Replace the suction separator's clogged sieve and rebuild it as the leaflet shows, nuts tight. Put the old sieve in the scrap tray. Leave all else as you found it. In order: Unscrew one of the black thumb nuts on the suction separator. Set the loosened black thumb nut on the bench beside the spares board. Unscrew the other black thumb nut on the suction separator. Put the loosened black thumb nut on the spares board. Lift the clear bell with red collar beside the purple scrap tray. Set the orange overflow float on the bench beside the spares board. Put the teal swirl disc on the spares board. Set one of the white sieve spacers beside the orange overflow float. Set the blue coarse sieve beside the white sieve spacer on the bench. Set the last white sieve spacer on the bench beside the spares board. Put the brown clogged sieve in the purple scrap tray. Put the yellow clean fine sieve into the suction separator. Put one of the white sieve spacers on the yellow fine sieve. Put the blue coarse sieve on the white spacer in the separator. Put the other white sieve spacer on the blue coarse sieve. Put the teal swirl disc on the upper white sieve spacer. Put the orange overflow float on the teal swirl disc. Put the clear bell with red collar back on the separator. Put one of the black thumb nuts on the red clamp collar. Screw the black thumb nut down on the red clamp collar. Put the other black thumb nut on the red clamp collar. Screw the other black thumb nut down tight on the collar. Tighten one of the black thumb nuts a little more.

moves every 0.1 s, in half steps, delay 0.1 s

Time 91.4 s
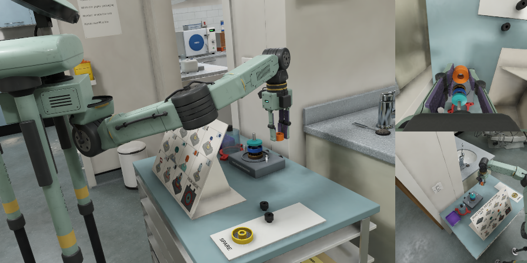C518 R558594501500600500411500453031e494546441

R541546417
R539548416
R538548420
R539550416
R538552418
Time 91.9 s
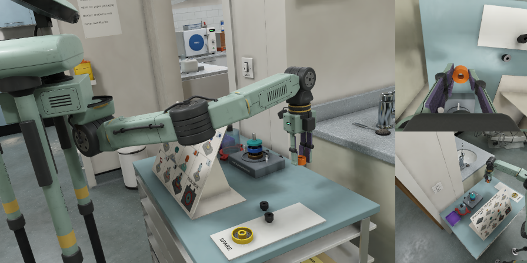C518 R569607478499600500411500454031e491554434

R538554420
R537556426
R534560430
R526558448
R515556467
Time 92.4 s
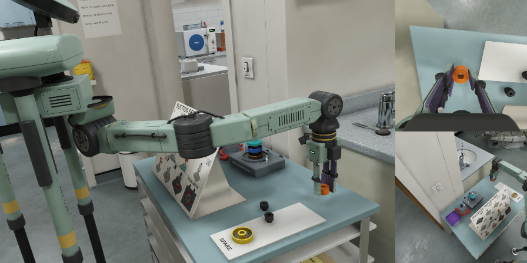C518 R579622457499600500411499454031e492562433

R507540485
R503528497498500498514
R502514502
R500504502500500500500
hold
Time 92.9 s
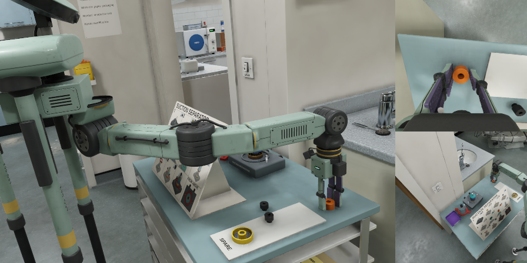C518 R580631454500600500411500454039e492567433

hold
hold
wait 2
R500478500500500500524
R500452502
R493432515
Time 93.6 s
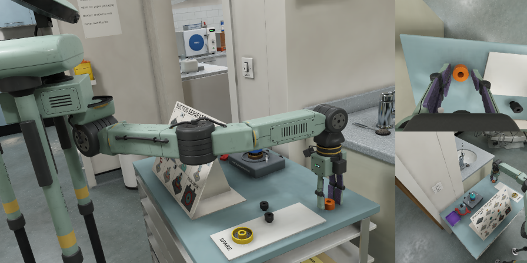C518 R580627454500600500411500454047e492566433

R485426532
R474432556
R463440578
R458454589
R455462595
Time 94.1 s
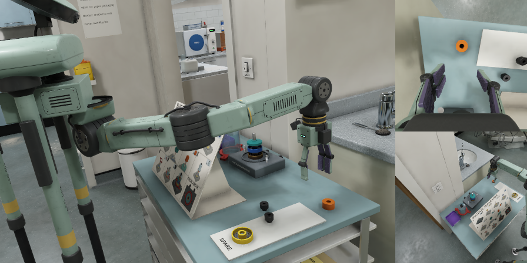C518 R572608471501600499411500453069e491555432

R455468595
R454472596
R454474598
R454476598
R454476600
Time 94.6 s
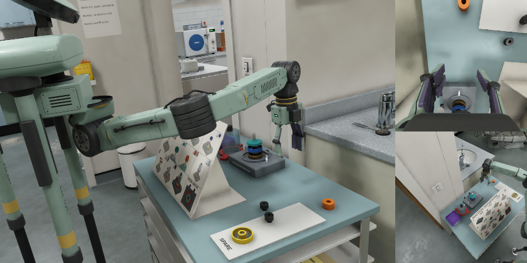C518 R561601495501600499411500454069e492551436

R452478600
R454482598
R454482600
R455484595
R458486589
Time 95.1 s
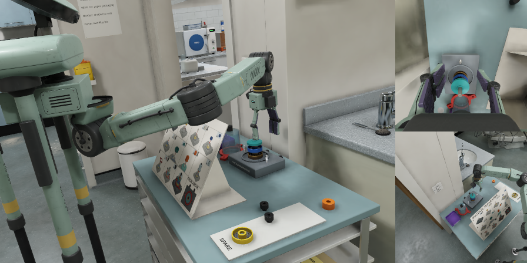C518 R548596522500600499411500454069e497546447

R469492569
R478500544
R489502520
hold
R500500500
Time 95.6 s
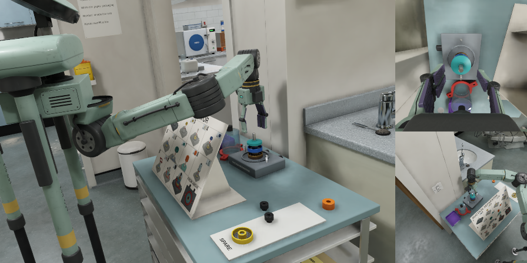C518 R542594536500600500411500454069e499544457

hold
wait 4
R500514500
R500530500
R500544500
R500548500
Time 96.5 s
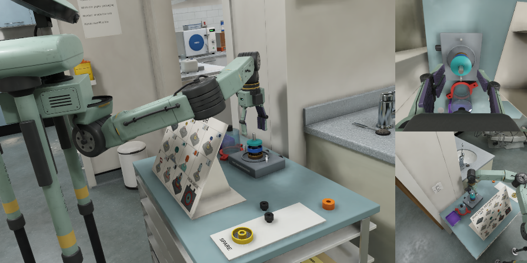C518 R542599536500600500411500454069e500547456

R500542500
R500530500
R500514500
hold
hold
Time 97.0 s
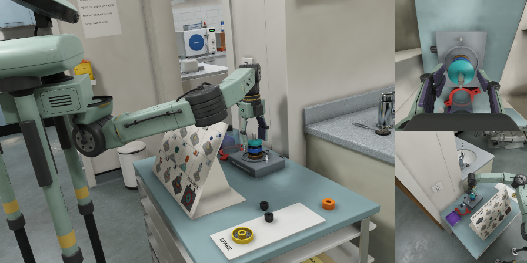C518 R542607536500600500411500453069e501550455

R500500500500502500478
hold
hold
hold
hold
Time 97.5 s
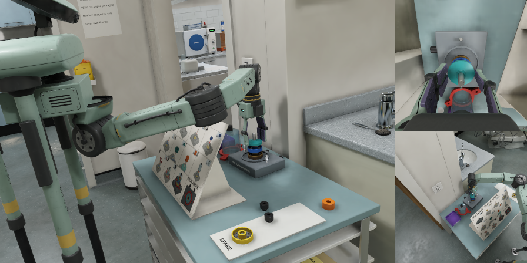C518 R542607536500600500411500454056e501550455

hold
hold
hold
hold
hold
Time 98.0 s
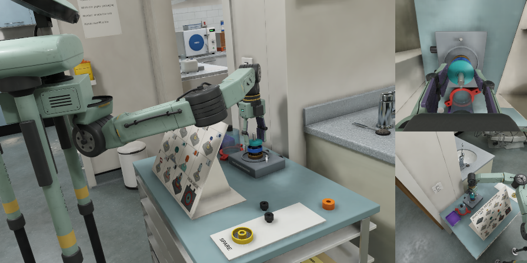C518 R542607536500600500411500454055e501550455

R500478500
R500454500
R500438500
R501432494
R505448477
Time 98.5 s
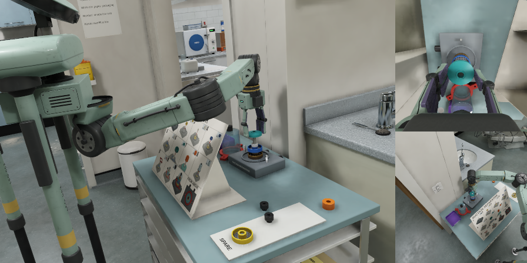C518 R542597535500600500411500454055e500546456

R510472455
R513498429
R518514410
R520526398
R520530400
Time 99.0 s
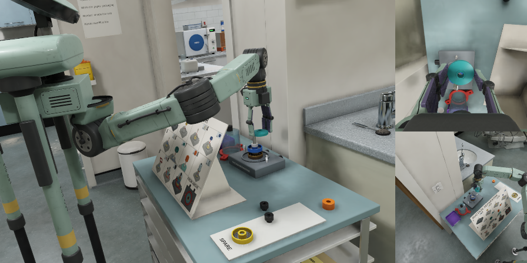C518 R545593518500600500411500454055e495544446

R520534400
R517536401
R518538398500498500500
R519538402
R520542400
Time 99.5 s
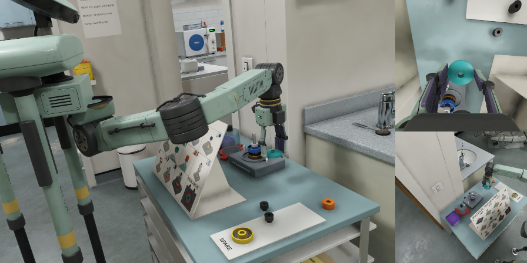C518 R551604488500600501412500453055e485551426

R519544402
R519544402
R519544404
R516550407
R517552414
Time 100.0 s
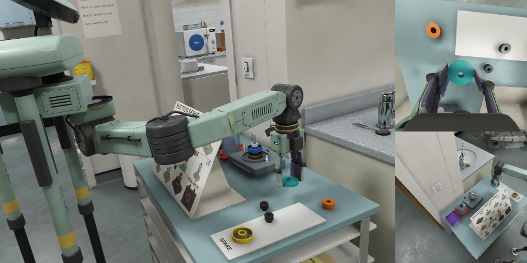C518 R556617461500600501411500453055e478559416

R513554433
R509550457
R504542480
R501530494500500500514
R500516500
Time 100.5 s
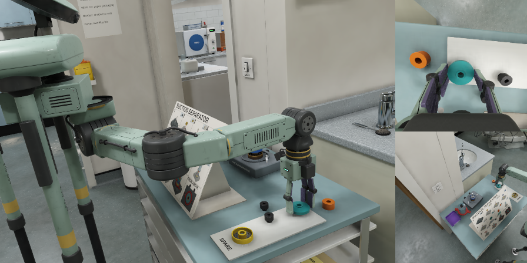C518 R558628451500600500411500453055e476564413

hold
hold
hold
hold
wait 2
R500478500500500500466
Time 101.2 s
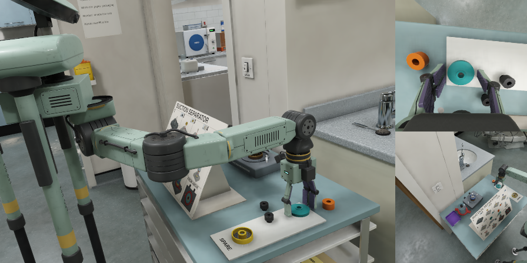C518 R558630451500600501411500454069e476565413

R499454504
R496430520e501472504
R491420541
R488422565
R485434579
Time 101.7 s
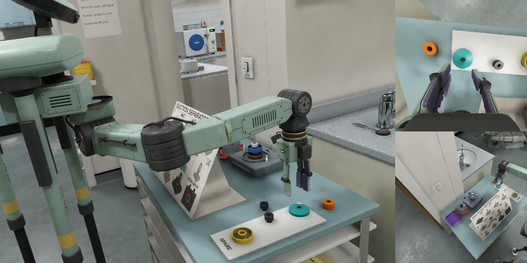C518 R556612459500600501411500454038e477557416

R483446588
R481454594
R483460599500500500500
R482464601
R480470602
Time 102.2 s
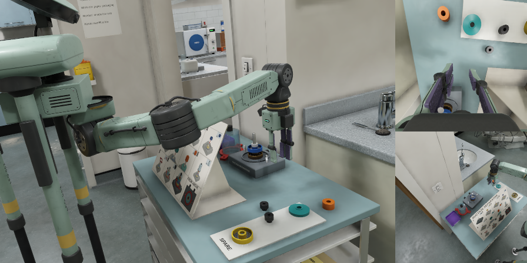C518 R552600482500600500411500454035e483551423

R479474604
R479478604
R482482602
R482486602
R480490602
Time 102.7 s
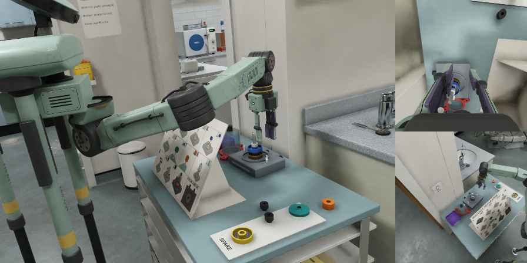C518 R547594511500600500411500454035e492545438

R480494600
R481500594500500500500
R487508571
R492512547
R496508520
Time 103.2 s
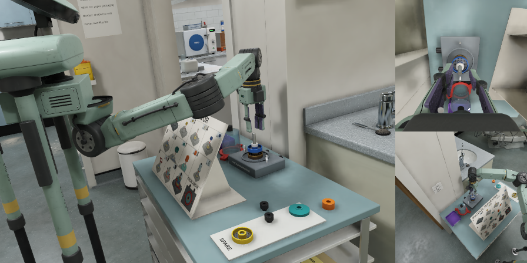C518 R542594534500600499411500454035e499544455

R499502506
hold
hold
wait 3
R500518500
R500536500
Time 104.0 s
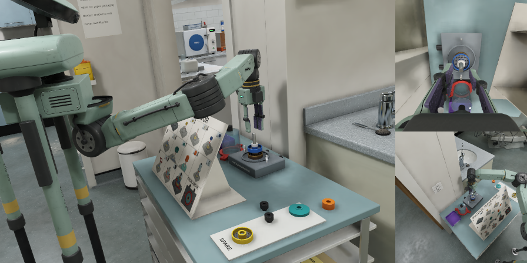C518 R542595536500600500411500454035e500545456

R500552498
R500560500
R500552500
R500536500
R500518500
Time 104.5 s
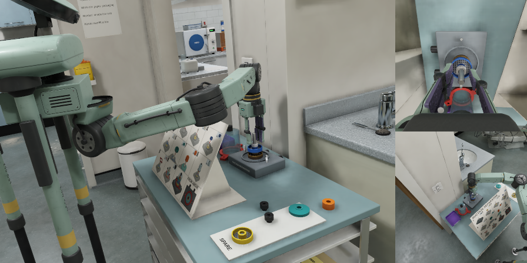C518 R542607536500600500411500454035e501550455

hold
R500500500
R500500500500500500478
hold
hold
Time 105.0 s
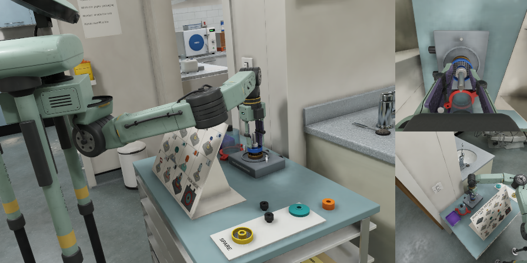C518 R542610536500600500411500454034e501551455

hold
hold
hold
hold
hold
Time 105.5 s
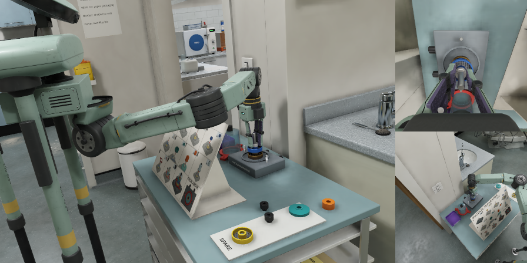C518 R542610536500600500411500454022e501551455

hold
hold
R500478500
R500454500
R500432500
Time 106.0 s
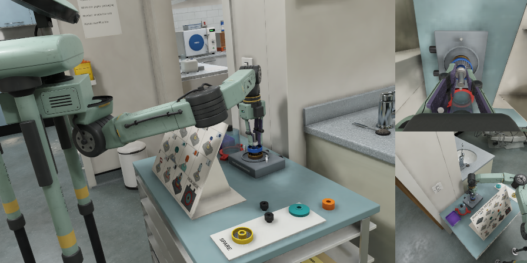C518 R542605536500600500411500454021e500549456

R502422498
R507420487
R514424472
R525450450
R533476432
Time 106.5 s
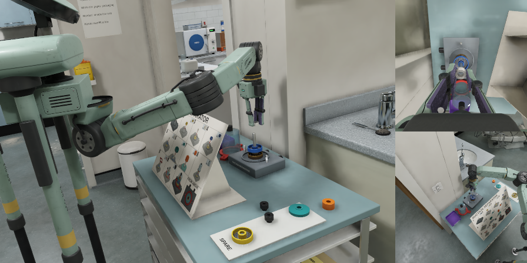C518 R544586531500600500411500454021e498541456

R540506419
R543528413
R543546413
R541554415
R541558417
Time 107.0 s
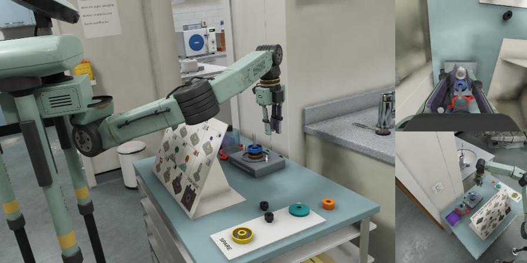C518 R556594507499600500411500454021e494546442

R540560421
R537564422
R537566424
R537564424
R539566425
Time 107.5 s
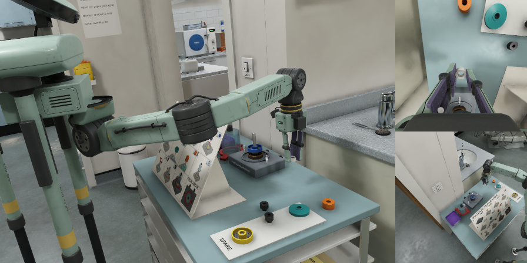C518 R565609487499600500411499454021e493554436

R537566426
R534564430
R527558442
R521548462
R511536480
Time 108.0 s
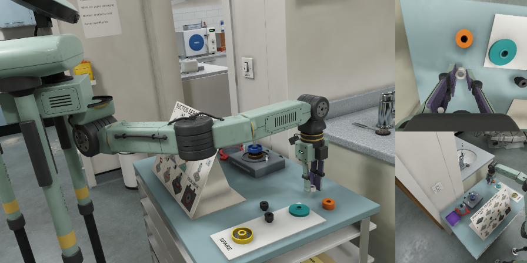C518 R574626469499600500411500454021e492563432

R503526495500500498514
R500514500
hold
hold
hold
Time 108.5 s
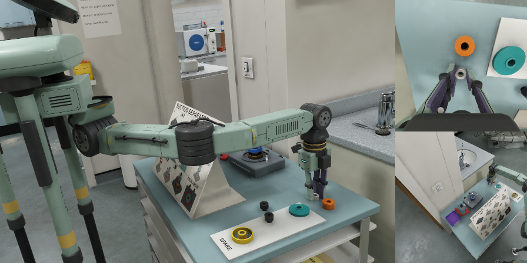C518 R575631468500600500411500454022e492566432

hold
hold
hold
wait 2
R500478502500500500532
R496456507
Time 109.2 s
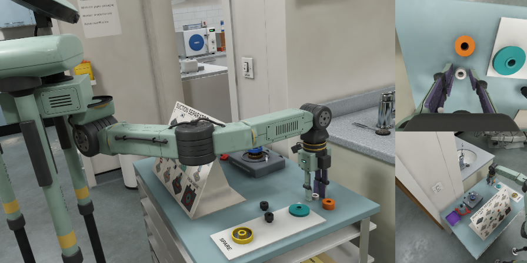C518 R575631468500600500411500454036e492566432

R489436524
R478430544
R467434565
R463442578
R459450583
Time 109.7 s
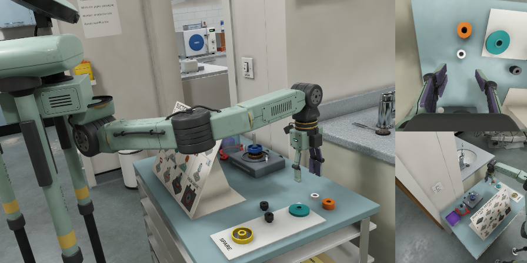C518 R569614479501600500411501454068e492556433

R458454587
R456460589
R456462591
R457466587500500502500
R456466591
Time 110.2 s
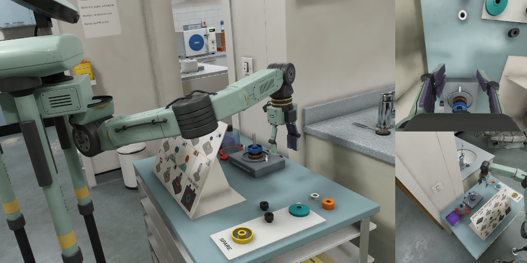C518 R559603501501600500411501454067e494550438

R456470591
R456474591
R456480589
R459486583
R469494565
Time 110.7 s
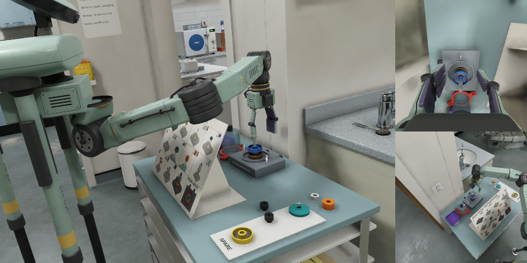C518 R547595525500600500411500454067e498545451

R478500544
R489502520
hold
hold
hold
hold
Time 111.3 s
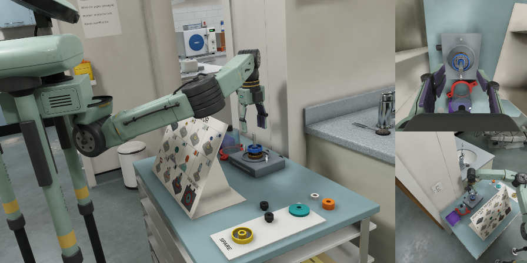C518 R542594536500600500411500454068e499544457

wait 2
R500520500
R500544500
R500564500
R500572500
R500564500
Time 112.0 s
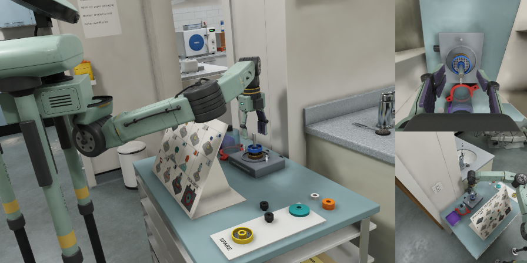C518 R542603536500600500411500454067e500548456

R500544500
R500522500
hold
R500500500
R500500500500500500478
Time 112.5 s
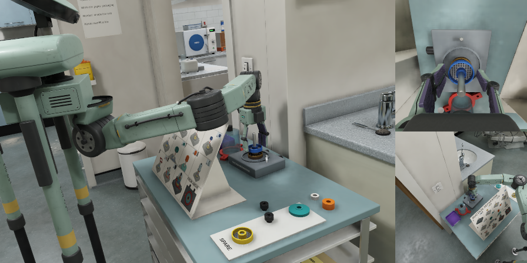C518 R542613536500600500411500454068e501553455

hold
hold
hold
hold
hold
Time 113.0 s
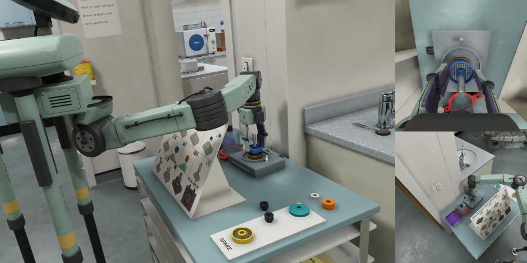C518 R542613536500600500411500454055e501553455

hold
hold
hold
hold
R500480500
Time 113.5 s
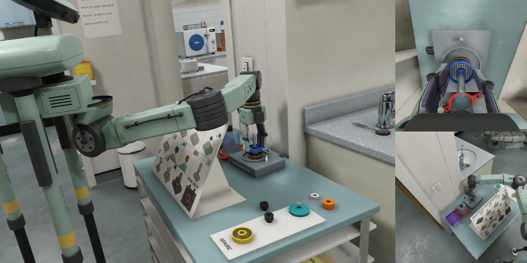C518 R542613536500600500411500454054e501553455

R500458500
R500436500
R500426500
R502420500
R503422495
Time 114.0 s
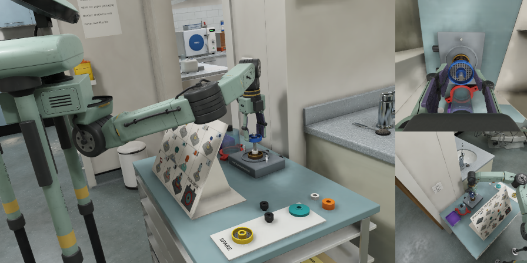C518 R542600536500600500411500454054e500547456

R510436482
R518456465
R529482441
R539502423
R544518411
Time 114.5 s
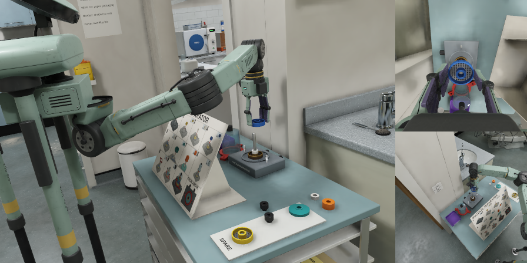C518 R546586528500600500411500454054e497541453

R544530411
R543538415
R540544419
R540550421
R539556423
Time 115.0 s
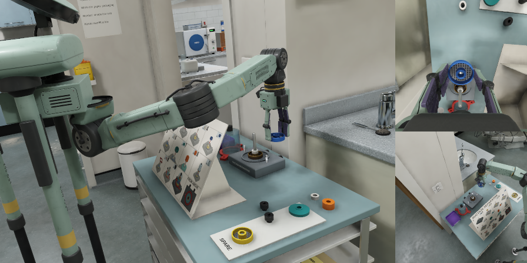C518 R558596502499600500411500454054e494548440

R536560428
R533570433
R526580444
R521586460
R511584476
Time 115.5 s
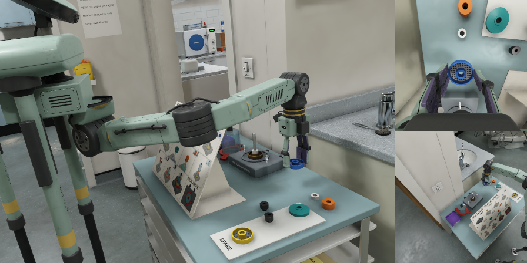C518 R567615485499600500411499454054e493559434

R504574491
R500550498
R500530500500500498513
R500514500
hold
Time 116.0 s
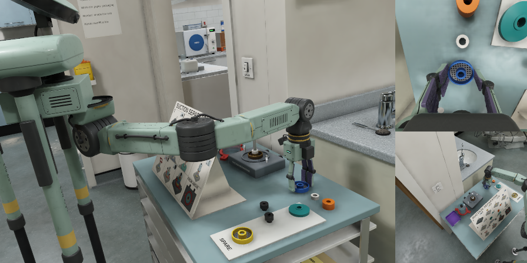C518 R568630482500600500411500454055e492565433

hold
hold
hold
hold
hold
R500480500500500500468
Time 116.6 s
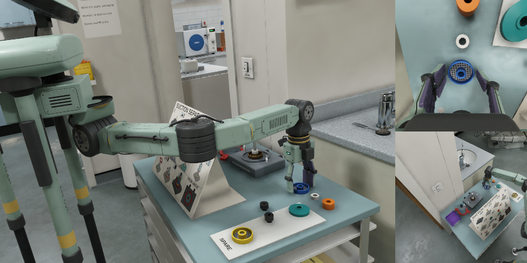C518 R568630483500600500411500454067e492565433

R500456502
R493434513e501474504
R486422528
R475426550
R467438568
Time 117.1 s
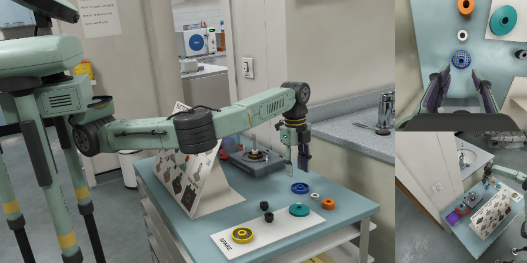C518 R566615487501600500411501454042e492559434

R460446581
R457454585
R457460587
R456464589
R456468591
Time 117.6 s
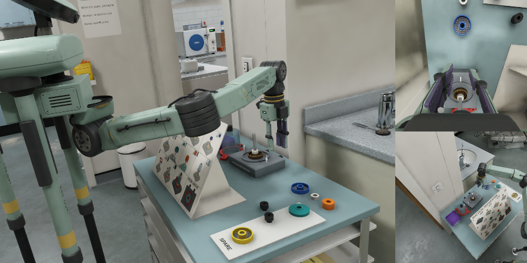C518 R554601512501600500411501454035e496550443

R456470589
R457474587
R460478579
R471488559
R481496541
